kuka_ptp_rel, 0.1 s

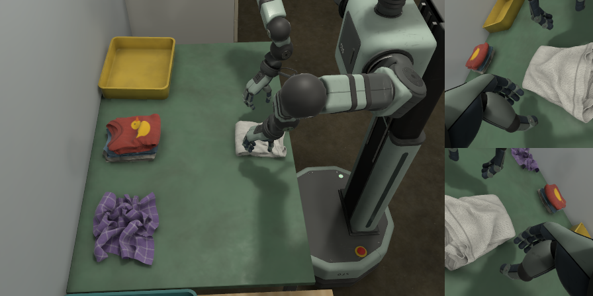R joints 101 24 59 137 60 40 -1, 346 -74 870, -16 1 -99, 94 29 -15, 41, tips 13 13 104, 18 66 105, 3 66 105, -10 66 102. L joints 118 25 31 135 21 33 -32, 361 107 868, -16 1 -99, -87 47 15, 41, tips 13 -13 105, 18 -66 105, 3 -66 106, -10 -66 102. Torso joints 758. Base. Camera 515 934 1920, -3 -62 -79, -100 5 -1

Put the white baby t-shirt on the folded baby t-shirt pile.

R: PTP_REL {A1 0.19, A2 3.03, A3 -0.05, A4 -2.78, A5 -3.18, A6 -1.92, A7 -6.67}
R: GRIP(40.7)
L: PTP_REL {A1 -0.06, A2 1.70, A3 -0.51, A4 -3.11, A5 -2.01, A6 -2.47, A7 -3.47}
L: GRIP(40.9)
